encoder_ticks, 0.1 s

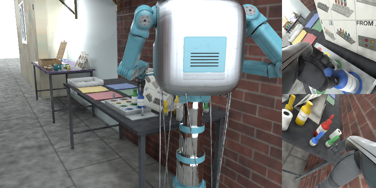R joints -34 35 -11 136 5 -57 26, 251 -241 178, 0 0 -100, 98 18 0, 96, tips 15 -12 123, 21 106 124, 4 106 125. L joints 22 18 -26 81 4 -61 36, 524 240 142, 0 0 -100, -98 -18 0, 19, tips 16 -29 124, 20 -63 125, 4 -64 125. Torso joints 513. Base. Camera -1239 293 532, 97 -3 -22, -3 -100 0
1663,2450,1922,3593,2110,1396,2341,96,15,-12,123,21,106,124,4,106,125,2294,2258,1755,2969,2090,1349,2461,19,16,-29,124,20,-63,125,4,-64,125,513,0,0,2048

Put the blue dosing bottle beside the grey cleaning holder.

1663,2450,1922,3593,2110,1396,2341,96,15,-12,123,21,106,124,4,106,125,2293,2257,1755,2965,2088,1354,2461,4,17,-49,118,20,-50,121,5,-57,123,513,0,0,2048
